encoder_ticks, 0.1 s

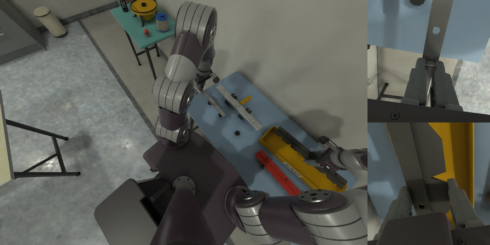R joints 22 26 28 88 8 30 64, 486 -345 108, 18 0 -98, -98 5 -18, 52. L joints 23 14 33 99 0 34 58, 392 328 114, 0 0 -100, -99 16 0, 12. Torso joints 703. Base. Camera -18 41 734, 26 28 -93, 73 -69 0
2299,2339,2363,3044,2141,2387,2777,52,2309,2207,2427,3170,2050,2436,2707,12,703,0,0,2048

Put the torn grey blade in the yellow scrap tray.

2319,2395,2360,3003,2122,2391,2772,40,2310,2207,2426,3169,2052,2438,2704,0,703,0,0,2048
